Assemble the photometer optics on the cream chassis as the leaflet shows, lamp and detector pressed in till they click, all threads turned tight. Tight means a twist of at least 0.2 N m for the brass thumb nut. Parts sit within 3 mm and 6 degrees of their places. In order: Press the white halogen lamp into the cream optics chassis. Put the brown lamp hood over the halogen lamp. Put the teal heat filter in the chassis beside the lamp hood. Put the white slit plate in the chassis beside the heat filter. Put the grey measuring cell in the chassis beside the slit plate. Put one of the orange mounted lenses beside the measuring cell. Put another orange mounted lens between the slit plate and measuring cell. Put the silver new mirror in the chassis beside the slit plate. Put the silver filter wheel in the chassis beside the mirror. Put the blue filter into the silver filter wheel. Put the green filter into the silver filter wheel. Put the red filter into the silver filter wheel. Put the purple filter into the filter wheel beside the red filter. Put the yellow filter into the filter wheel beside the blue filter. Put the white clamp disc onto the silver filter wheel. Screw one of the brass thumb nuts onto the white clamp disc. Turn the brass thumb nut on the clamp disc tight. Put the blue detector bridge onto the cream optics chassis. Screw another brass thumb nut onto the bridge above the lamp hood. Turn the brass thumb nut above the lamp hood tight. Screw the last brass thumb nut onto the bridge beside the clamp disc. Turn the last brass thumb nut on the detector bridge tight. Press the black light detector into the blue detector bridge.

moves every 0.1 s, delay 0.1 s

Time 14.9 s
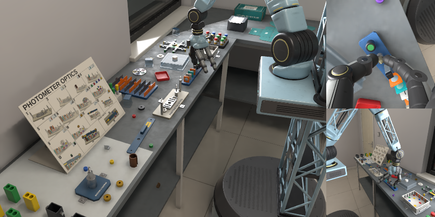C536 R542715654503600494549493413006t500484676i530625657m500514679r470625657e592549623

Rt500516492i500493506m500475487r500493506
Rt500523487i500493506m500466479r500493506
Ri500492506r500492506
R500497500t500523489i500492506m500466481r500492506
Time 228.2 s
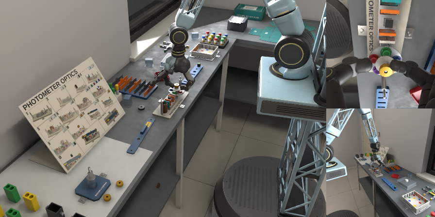C536 R511709581500600501409499542031t500473657i530623659m500527660r470625657e566537578

R512500512e507498510
R512500510t500499500m500497499
R500500507m500495499
R487500502500499500500t500501500i500502498m500498499
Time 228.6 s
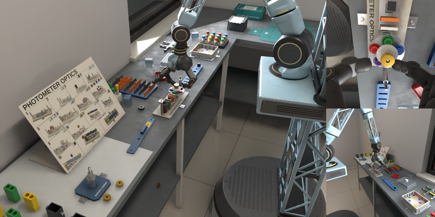C536 R515709586500600500409500542035t500472658i530623659m500530661r470625657e568537582

R483500495500492500500t500503499i500501499m500497498r500498502
R489500491500485500500t500505498i500498502m500495497r500493506
R496499492500482500500t500499500i500503498m500499500r500501500
R499500497500481500500t500499500i500503497m500500501r500501499
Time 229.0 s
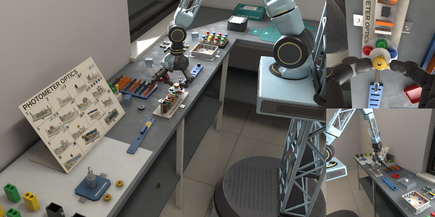C536 R510709585500600500405500532029t500473657i530621660m500526659r470623659e566539583

R500500500500481500500t500501500i500501499m500497500r500499501
R500500500500483500500t500505498i500495504m500492497r500492506
R500500499500488500500t500506498i500492506m500491497
R500500500500493500500t500500501i500505496m500503502r500504496
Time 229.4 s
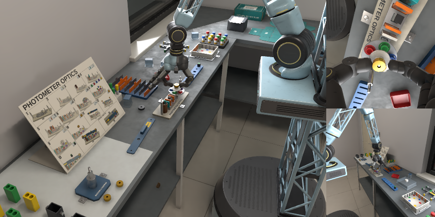C536 R510709584500600501400500506025t500473657i530619662m500522658r470620661e567539585

R499500501500497500500i500506495m500506503
R499500501500499500500t500498501i500508493m500507503r500507495
Ri500505496m500503501r500503498
Ri500505496m500501500
